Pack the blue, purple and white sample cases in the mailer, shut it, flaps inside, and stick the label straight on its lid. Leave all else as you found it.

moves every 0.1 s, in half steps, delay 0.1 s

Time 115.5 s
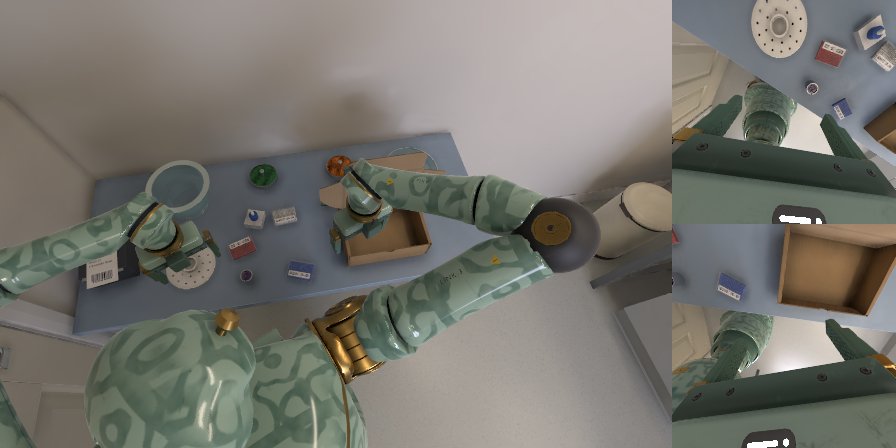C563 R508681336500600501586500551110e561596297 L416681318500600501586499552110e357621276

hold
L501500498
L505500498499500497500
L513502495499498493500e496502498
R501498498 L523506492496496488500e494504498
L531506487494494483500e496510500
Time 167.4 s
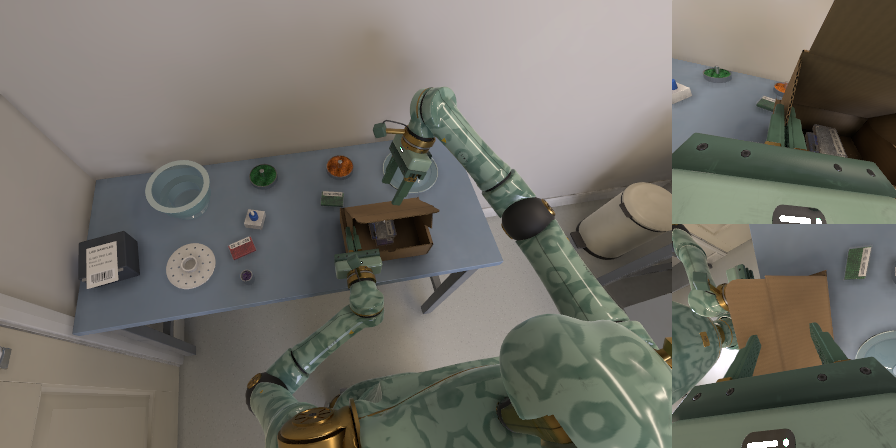C563 R528677363471590467482529594069e591654332 L503707354485514598599501515002e457712255

R512534466498504499500e545536501
R512534466498504499500
R507534473
R505534483500500500503
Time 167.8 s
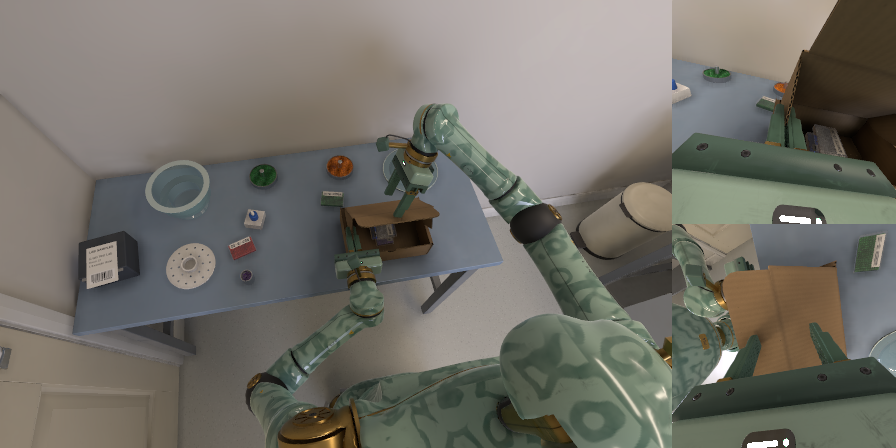C563 R530684356470590467485530594069e598662331 L504707354485513598599501515002e457712255

R502536490506498500500
R502536494513500501500
R501534503521500502500
R500532506526500504500
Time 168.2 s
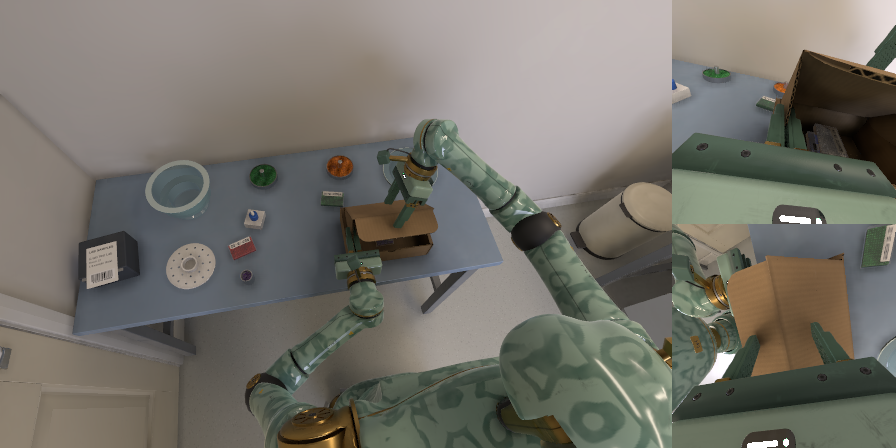C563 R530690355470591472485525596072e601668330 L504707354485513598599501515002e456712255

R499532513523500503500
R498536516
R497538523494500498500
R497538523484500498500
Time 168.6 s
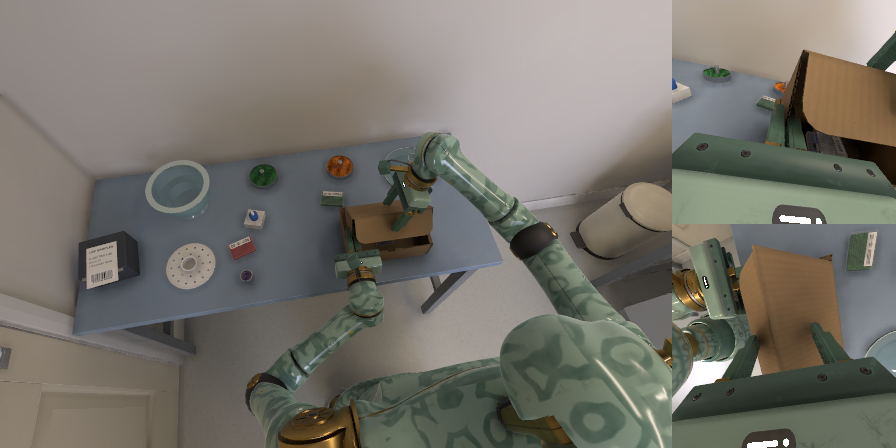C563 R530697357468593481485515598072e600673328 L503707354485514598599501515002e457712255

R498524516488500497500
hold
R502510501
R502508501500500500497
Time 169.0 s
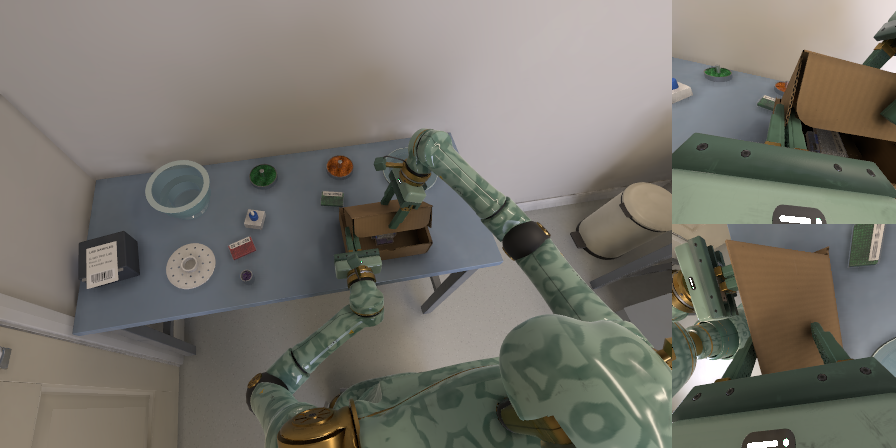C563 R529700360469592474485522596073e597672328 L503707354484515598599501516002e457712255

R502508501500500500497
R503508499501500498508
R501506498
R501506498498500499500
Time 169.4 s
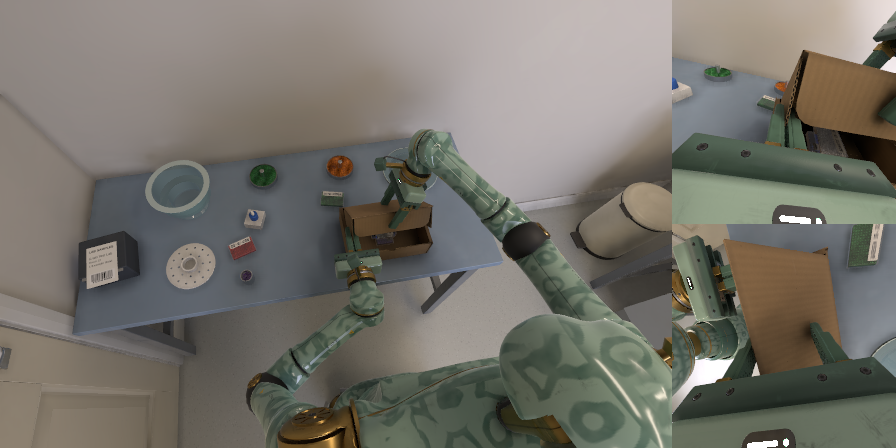C563 R529700360469592475485521597072e597672328 L503707354484515598599501516002e457712255

hold
L503498499503500499518
hold
hold
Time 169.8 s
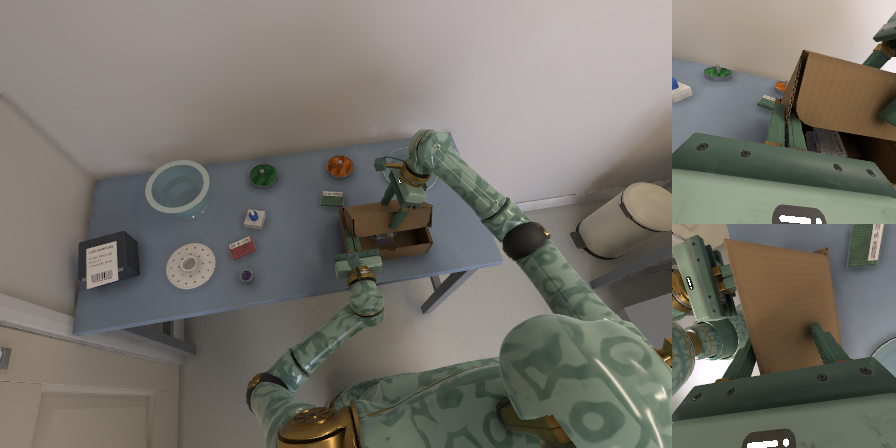C563 R529700360469592475485521597072e597672328 L503707354484515598599500516020e457713255

L500498500
L500498494500502500500
L505494465500514500500e462488482
L509490435500526500500e433476464
